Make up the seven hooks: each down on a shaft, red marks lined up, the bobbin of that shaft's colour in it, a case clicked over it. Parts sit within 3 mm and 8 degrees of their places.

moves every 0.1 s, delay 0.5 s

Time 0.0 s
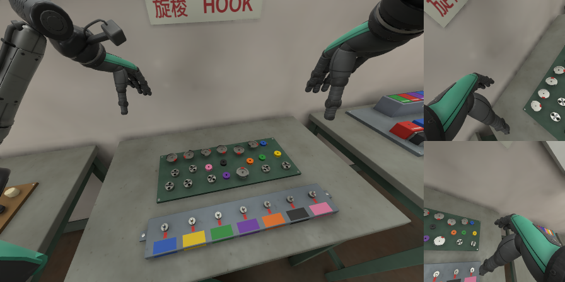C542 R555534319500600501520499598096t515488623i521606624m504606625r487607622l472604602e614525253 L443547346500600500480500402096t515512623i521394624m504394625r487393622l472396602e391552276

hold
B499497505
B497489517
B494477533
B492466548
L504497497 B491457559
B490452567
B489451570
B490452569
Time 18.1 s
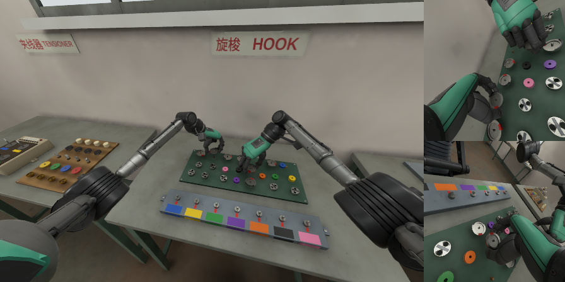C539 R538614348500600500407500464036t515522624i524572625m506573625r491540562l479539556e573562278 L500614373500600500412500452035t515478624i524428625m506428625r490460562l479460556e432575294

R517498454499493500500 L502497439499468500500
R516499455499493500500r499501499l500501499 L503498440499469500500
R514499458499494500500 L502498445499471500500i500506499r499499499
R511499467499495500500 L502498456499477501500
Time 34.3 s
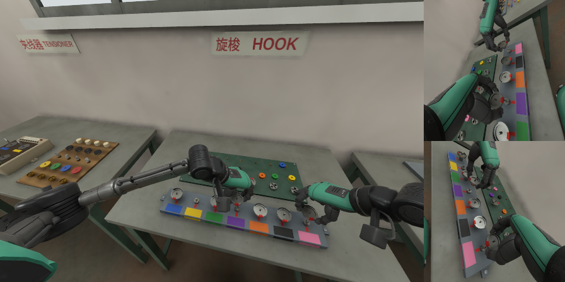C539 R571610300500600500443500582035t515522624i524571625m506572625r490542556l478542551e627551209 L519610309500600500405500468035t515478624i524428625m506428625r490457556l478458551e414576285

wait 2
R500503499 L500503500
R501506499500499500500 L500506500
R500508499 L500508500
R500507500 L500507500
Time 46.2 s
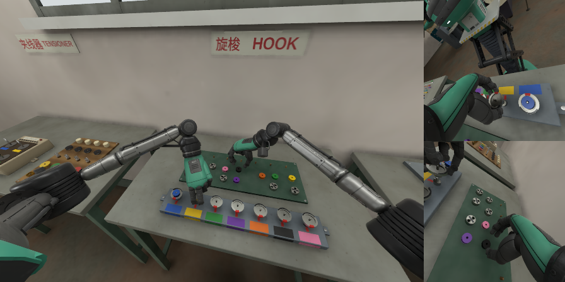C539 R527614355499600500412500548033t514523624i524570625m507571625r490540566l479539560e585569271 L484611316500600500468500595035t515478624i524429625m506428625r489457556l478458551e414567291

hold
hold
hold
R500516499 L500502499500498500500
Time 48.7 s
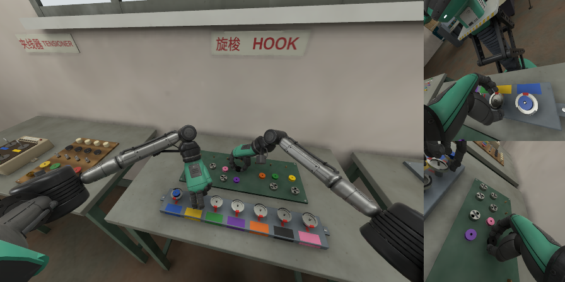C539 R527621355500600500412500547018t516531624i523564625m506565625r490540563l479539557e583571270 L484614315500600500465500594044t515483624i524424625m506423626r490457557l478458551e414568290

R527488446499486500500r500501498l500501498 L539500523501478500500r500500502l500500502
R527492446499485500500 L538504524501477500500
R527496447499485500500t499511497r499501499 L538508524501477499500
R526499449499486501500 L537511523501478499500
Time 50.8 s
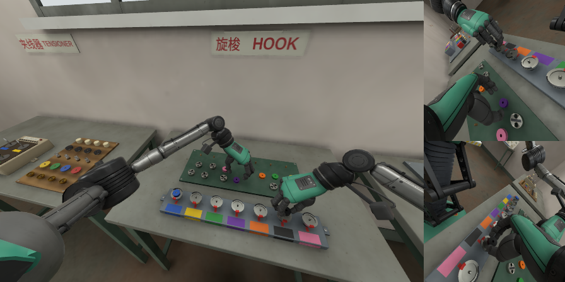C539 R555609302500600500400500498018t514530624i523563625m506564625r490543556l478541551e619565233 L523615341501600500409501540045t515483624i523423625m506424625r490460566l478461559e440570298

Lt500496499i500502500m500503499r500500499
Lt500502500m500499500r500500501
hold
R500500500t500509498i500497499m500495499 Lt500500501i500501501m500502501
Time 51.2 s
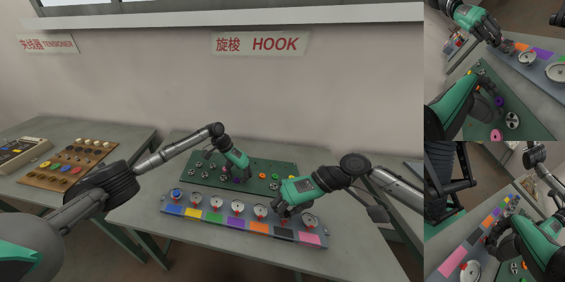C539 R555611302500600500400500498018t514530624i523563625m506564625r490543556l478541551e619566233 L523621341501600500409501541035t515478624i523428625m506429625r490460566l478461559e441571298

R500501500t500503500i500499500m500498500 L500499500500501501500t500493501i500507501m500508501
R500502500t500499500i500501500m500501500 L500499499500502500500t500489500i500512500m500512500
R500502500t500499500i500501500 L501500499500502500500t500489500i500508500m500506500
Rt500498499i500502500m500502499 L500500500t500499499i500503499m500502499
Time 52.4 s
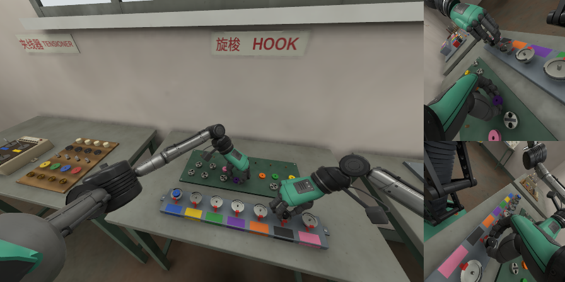C539 R555612302500600500400500498028t514525624i523568625m506569625r490542557l478541552e619566232 L523622340500600500410500543018t515471624i524437625m507438625r490460564l479461558e442571298

R531504551500536500500r500500502l500500502 L495487461r500499497l500500498e475502493
R531508551500537499500r500500502 L495494460499499500500
R530511549501536499500r500500502 L496498462r500499497l500499498
R528511546501533499500 L496500465
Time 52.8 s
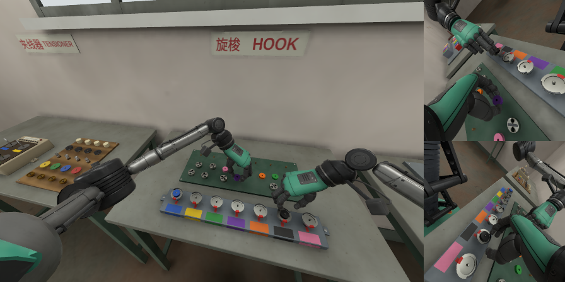C539 R559609309500600500401500515033t515523624i523570625m506571625r490540562l479539557e619565233 L522613336500600500409500542018t515470624i524437625m506438625r490460561l479460555e438570298

R522508536501526499500 L497500473
R515505525501519499500 L498500481r499499499l500499499
R508502513501510499500 L499499490
hold
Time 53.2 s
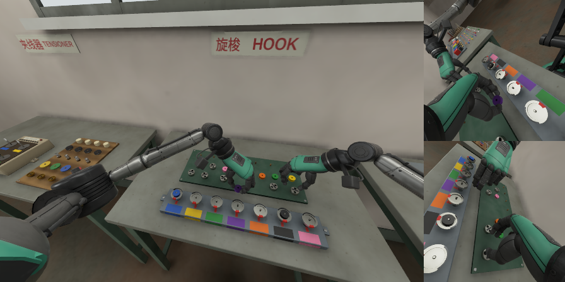C539 R572611330500600499422500563033t515523624i523571625m506571625r490540565l479538559e618565237 L520609319500600501409500541018t515470624i524437626m506438625r490459558l479460553e427572295

hold
hold
hold
hold
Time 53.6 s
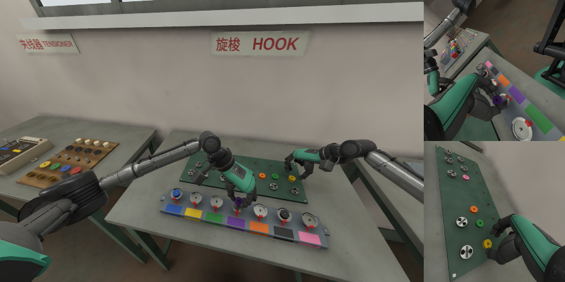C539 R580614343500600499447500585033t515523624i523571625m506571625r490540566l479538559e615567242 L520609309500600500409500541018t515470624i524437626m506438625r490458556l478458551e422573291

hold
R500517500 L499502500
R500531500 L499505500
R500525499 L500508500
L500507500
R500501500 L500504500
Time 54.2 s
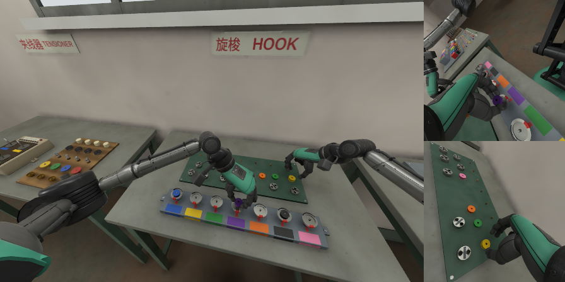C539 R580614344500600500448500585033t515523624i523571625m506571625r490540566l479538559e614567243 L520608308500600500409500541018t515470624i524437626m506438625r489458556l478458551e422574291

hold
hold
hold
hold
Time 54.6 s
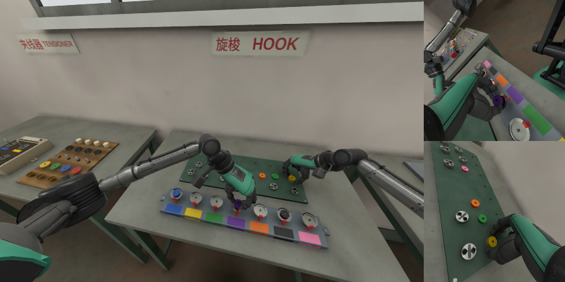C539 R580623344500600500448500585033t515523624i523571625m506571625r490540566l479538559e613570243 L519611308500600500409500541018t515470624i524437626m506438625r489458556l478458551e422574291

R500500500500499500500t500505500i500495500m500495500 L500501500t500494499i499504499m500503499
R500500500500498500500t500511500i500489500m500489500 L500502500t500501500i500501500m500501500
Rt500512500i500489500m500488500 L500502500i500499500m500499500
Rt500502500i500499500m500499500 Lt500501500i500498500m500498500
Rt500507498i500500499m500499498r500500499l500501499 Lt500501500i500497500m500497500
R500499500t501512496i499498498m500497497r500500497l501500497 L500499500t500502500i500497500m500497500
R500487500t501512496i499495498m500495497l501501497 L500495500t500505500i500494500m500494500r500500503l501502502
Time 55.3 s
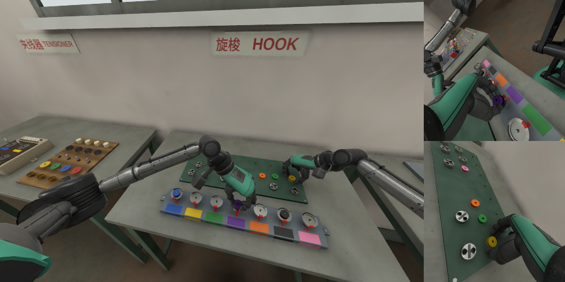C539 R580623344500600500448500585032t515523624i523570625m506570625r490540566l479538559e613570243 L519612309500600500409500541018t515470624i524437626m506438625r489458556l478458551e422575291

R498475499t501512497i499493499m500493498r500500497 L498491501t500504500r500501504l500501503
R487477496500496500500t500511497r500500497l501501498 L490491503500498500500r501503505l501502506
R473487492500491500500i499493498r500500497l500500498 L480492505500497500500r500501506l500501503
R457492489500487501500t501511497i499494498r500500497l500500498e497500506 L468492509500496500500
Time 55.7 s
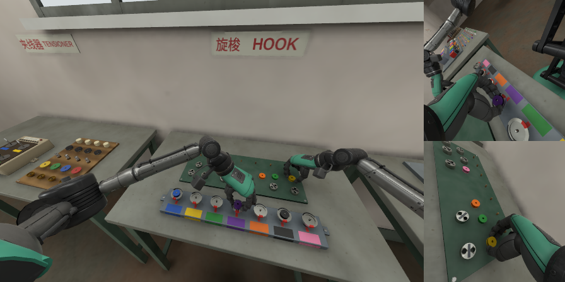C539 R580623344500600500447500585020t515528625i524564625m506564625r490540566l479539559e613570243 L519612309500600500409500541022t515473624i524435626m506436626r489458556l478458551e422575290

R446492486500484501500 L460490512500496500500r500499503l500500502
R442493485500482500500r500501497l500501498 L456489512500495500500r500500502
R442494484500482500500 L456489512500495500500
R442493484500482500500 L457489513500495501500l501500501
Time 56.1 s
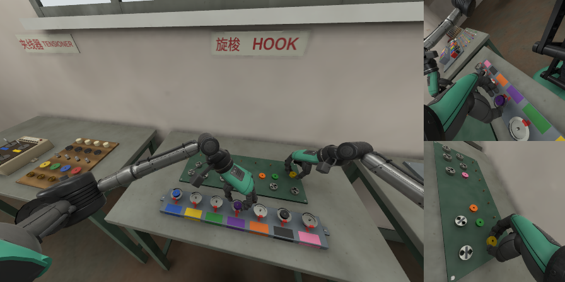C539 R578616343500600500445500583018t515530624i524563626m506564625r490540562l479540556e614568243 L518610309500600500408500540032t515477624i524429626m506430626r490459560l478459554e420574290

R442493484500482500500r499501499l500501499 L457489513500495501500l501500501e470480485
R443493484500482500500 L457488513500495500500
R443493484499483501500 L456488513500495500500l500501501
R442495485499483501500r500501499l500501499 L457489512499495500500
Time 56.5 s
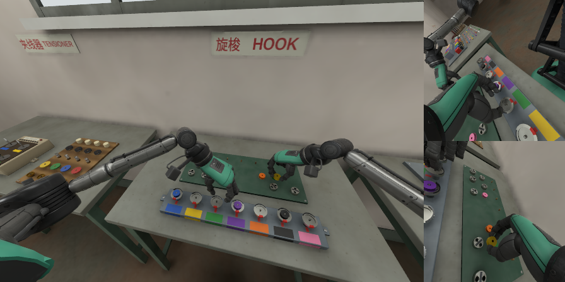C539 R558613338500600500428500569018t515530624i524563625m506564625r490540559l479540553e611569246 L503606313501600500406501534033t515477624i524429626m506430626r490459565l478460557e408570286

R442498485500482500500e473503524 L457489512499495501500
R442499484500482500500e471502523 L457489513500495501500
R443498484500482501500 L457489513500495500500
R445498485500483501500 L458489512500495500500
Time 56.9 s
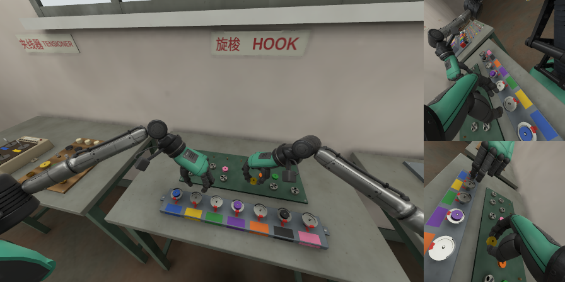C539 R533610330501600501412500548018t515530624i524563625m506564625r490541557l478541552e604571253 L484601318500600501404500527033t515477624i524429626m506430626r490460566l479460559e395562278

R449499486500485501500 L461490511500495500500
R460499489500488500500 L470492508500496501500
R473499492500492500500 L480494506
R486499496500496501500 L490497503
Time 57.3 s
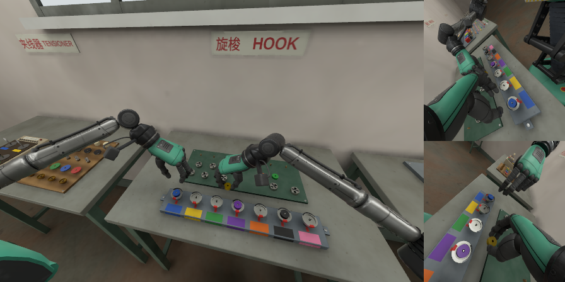C539 R509609323501600500403501524018t515530624i524563625m506563625r490542556l478542551e593573263 L466596323500600500402500520033t515477624i524429626m506430626r490460566l478461559e386553271

L497499501500499500500
hold
R501500500
hold
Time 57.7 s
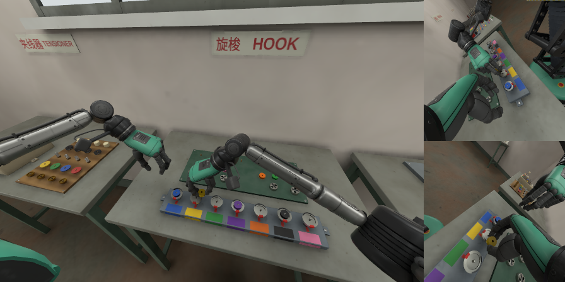C539 R488608317500600500400500502018t515530624i524563625m506563625r490542556l478542551e578574271 L450592328501600500401500513033t515477624i524429626m506430626r490460566l478461559e382546264

hold
hold
hold
hold
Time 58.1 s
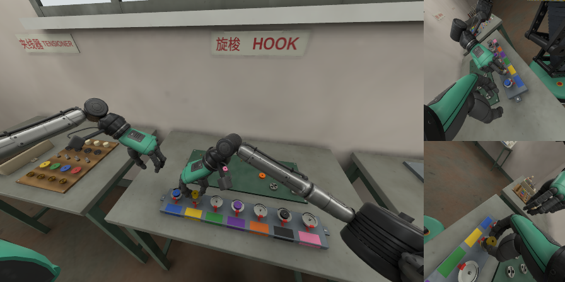C539 R484608316500600500400500498018t515530624i524563625m506563625r490542556l478542551e575574272 L447591329500600500401500512033t515477624i524429626m506430626r490460566l478461559e381545263

L501500500
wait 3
R500502500
R501505501
R500507501
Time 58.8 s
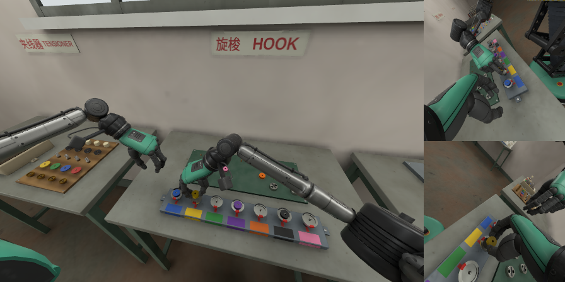C539 R484608316500600500400500498018t515530624i524563625m506563625r490542556l478542551e576574272 L447591329500600500401500512033t515477624i524429626m506430626r490460566l478461559e381545264

R500507500
hold
hold
R500500500
hold
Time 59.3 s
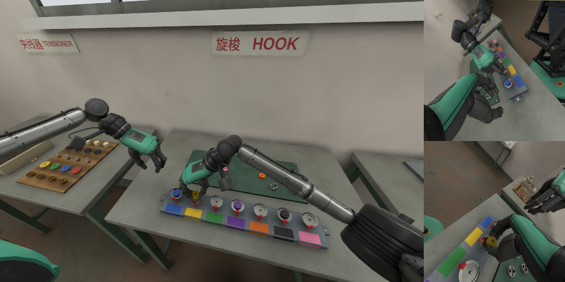C539 R484610317500600500400500498018t515530624i524563625m506563625r490542556l478542551e575574271 L447591329500600500401500512033t515477624i524429626m506430626r490460566l478461559e381545264

Rt502509498i499496499m500495498r500501500
R500501500t501503499i500499499m500498499
R500502500t500499500i500501500m500501500r500499500
Rt499499500i500501500m500502500r500499500
Rt499499500i500502500m500502500
Rt500498500i500502500m500502500
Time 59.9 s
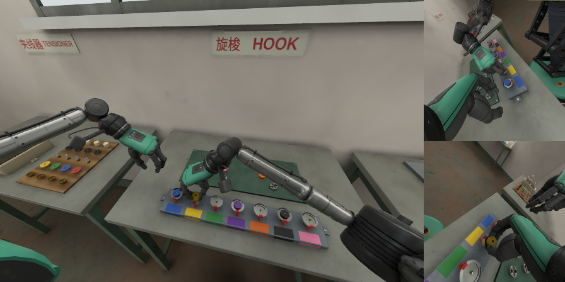C539 R484611317500600500400500498018t515530624i524563625m506563625r490542556l478542551e575575271 L447591329500600500401500512033t515477624i524429626m506430626r490460566l478461559e381545264

Rt500495500i500506500m500505500r500500501l500499501
R500495500r500498503l501497503
R502491502500501500500r500499506l500499503
R508491511500508500500r500499504l501499505
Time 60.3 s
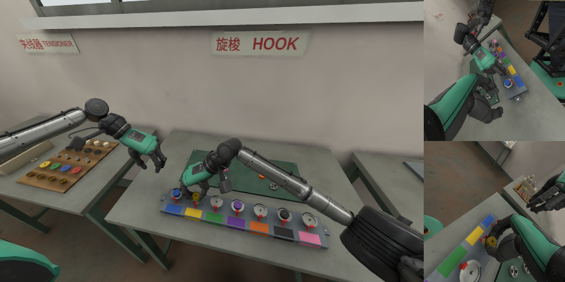C539 R484612317500600500400500498021t515528624i524564625m506565625r490542556l478542551e575575271 L447591329500600500401500512033t515477624i524429626m506430626r490460566l478461559e381545264

R516494522500517499500t500499500r500500503
R525497534500526499500r500500502l500500503
R531500543500533500500r500500502l500500502
R534504547500537500500r500500502
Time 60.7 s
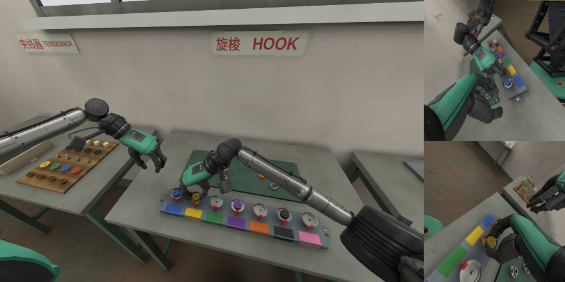C539 R484611317500600500400500498030t515524624i524569625m506569625r490541557l478541552e575575271 L447591329500600500401500512033t515477624i524429626m506430626r490460566l478461559e381545264

R534509547500537499500r500500502l500500501e507497499
R533511546501536499500r500500502l500500501e503497500
R531510543501533500500r500500502
R524507533501526500500
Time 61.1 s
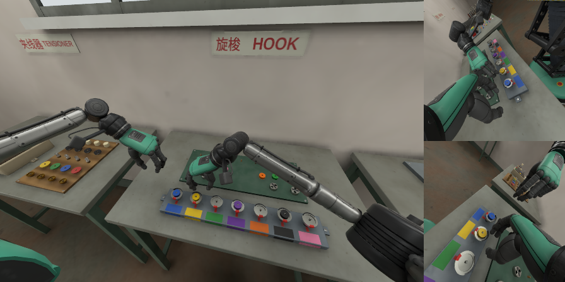C539 R490609325500600500402500521032t515523624i524570625m506570625r490540562l479540557e578573271 L447591329500600500401500512033t515477624i524429626m506430626r490460566l478461559e381545264

R516505523501518499500l501499501
R508503512501510499500
hold
hold
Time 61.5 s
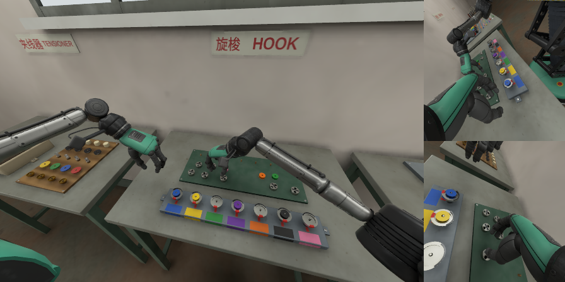C539 R504612345500600499426501567033t515523624i524570625m506570625r490540565l478540558e581572270 L447591329500600500401500512033t515477624i524429626m506430626r490460566l478461559e381545264

hold
hold
hold
hold
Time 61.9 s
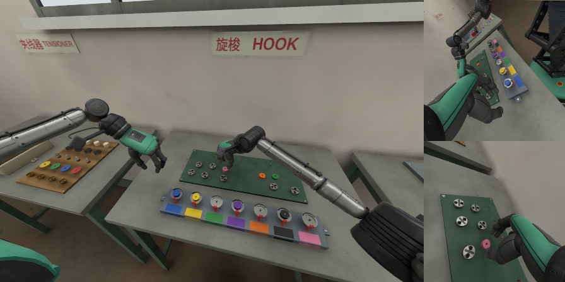C539 R512614356500600500448500585033t515523624i524570625m506570625r490540566l479539560e579572271 L447592329500600500401500512033t515477624i524429626m506430626r490460566l478461559e381545264

R500516500
R500530500
R500525499
hold
hold
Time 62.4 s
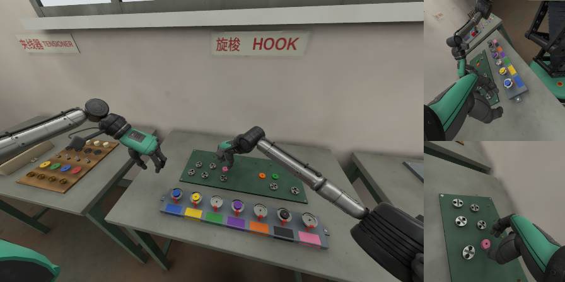C539 R512614356500600500448500586033t515523624i524570625m506570625r490540566l479539560e579572271 L447592329500600500401500512033t515477624i524429626m506430626r490460566l478461559e381545264

R500500500500499500500t500503500i500498500m500497500
R500500500500498500500t500508500i500492500m500492500
Rt500512500i500489500m500488500
Rt500507500i500494500m500495500
